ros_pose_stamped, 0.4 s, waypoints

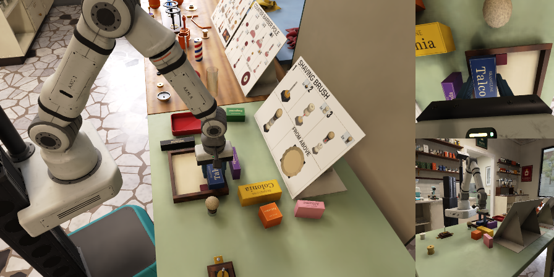R 426 -252 807, 0 -1 -100, -92 40 -1, 49. Base. Camera 79 -739 1565, 39 59 -71, 83 -56 -1
pose: {position: {x: 0.4257, y: -0.2523, z: 0.8072}, orientation: {x: 0.546, y: -0.838, z: 0.004, w: 0.000}}
gripper: {position: 0.0485}
base: {forward: 0.0000, left: 0.0000, turn_left: 0.000}

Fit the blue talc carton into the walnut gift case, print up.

pose: {position: {x: 0.4255, y: -0.2522, z: 0.8069}, orientation: {x: 0.546, y: -0.838, z: 0.004, w: 0.001}}
gripper: {position: 0.0675}
base: {forward: -0.0002, left: 0.0000, turn_left: 0.000}
